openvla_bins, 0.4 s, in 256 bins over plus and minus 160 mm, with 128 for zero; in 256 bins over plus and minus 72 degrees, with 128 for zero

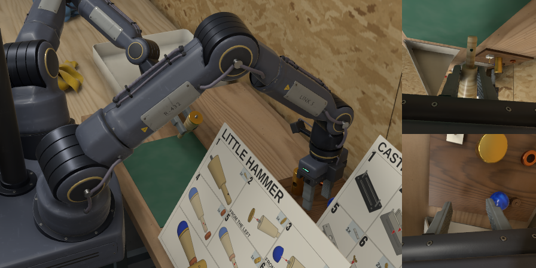R 258 142 1318, -2 83 56, 76 -35 55, 54. L -33 -18 1446, 51 84 -19, 77 -34 54, 26. Base. Camera 917, 2 -83 -56

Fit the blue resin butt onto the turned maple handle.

141 116 145 129 91 103 124 128 128 128 128 128 128 0 128 128 128
